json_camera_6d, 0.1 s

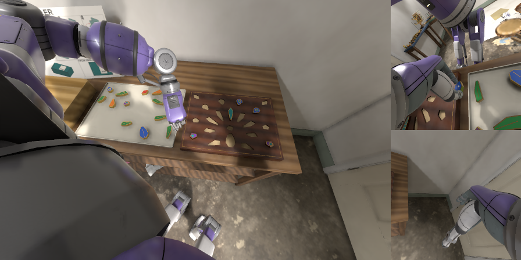R 478 111 140, 0 47 88, 73 -60 32, 96, tips 15 -12 123, 21 106 124, 4 106 125, -13 107 122. L -78 -19 513, 0 47 88, -29 -84 45, 10, tips 15 -28 124, 15 -61 126, 7 -45 63, -10 -42 56. Base. Head 37 62. Camera 518, 0 -47 -88
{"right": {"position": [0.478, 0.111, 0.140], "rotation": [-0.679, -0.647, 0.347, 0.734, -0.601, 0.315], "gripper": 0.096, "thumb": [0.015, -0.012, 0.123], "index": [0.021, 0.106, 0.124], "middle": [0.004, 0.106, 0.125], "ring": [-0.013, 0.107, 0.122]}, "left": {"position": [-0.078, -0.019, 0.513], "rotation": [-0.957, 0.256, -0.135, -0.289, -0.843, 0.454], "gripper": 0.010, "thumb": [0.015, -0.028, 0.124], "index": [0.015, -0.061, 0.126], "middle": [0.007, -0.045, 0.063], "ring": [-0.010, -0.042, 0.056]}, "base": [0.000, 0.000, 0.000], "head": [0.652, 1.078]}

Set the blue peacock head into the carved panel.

{"right": {"position": [0.478, 0.111, 0.140], "rotation": [-0.679, -0.648, 0.346, 0.734, -0.601, 0.316], "gripper": 0.096, "thumb": [0.015, -0.012, 0.123], "index": [0.021, 0.106, 0.124], "middle": [0.004, 0.106, 0.125], "ring": [-0.013, 0.107, 0.122]}, "left": {"position": [-0.015, -0.021, 0.514], "rotation": [-0.998, -0.057, 0.031, 0.065, -0.879, 0.473], "gripper": 0.000, "thumb": [0.017, -0.046, 0.119], "index": [0.018, -0.043, 0.119], "middle": [0.007, -0.044, 0.063], "ring": [-0.010, -0.042, 0.057]}, "base": [0.000, 0.000, 0.000], "head": [0.650, 1.077]}
